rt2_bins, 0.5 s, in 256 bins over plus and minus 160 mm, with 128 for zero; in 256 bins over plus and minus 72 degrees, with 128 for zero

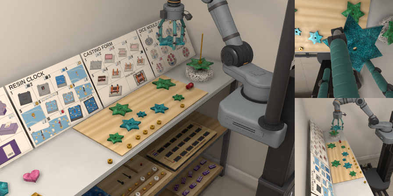R 609 -151 311, 0 0 -100, 70 -71 0, 109. Base. Camera -418 1311 1075, 54 -66 -52, -77 -63 1

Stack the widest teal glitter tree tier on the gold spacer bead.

0 128 128 128 128 128 128 47 128 111 128
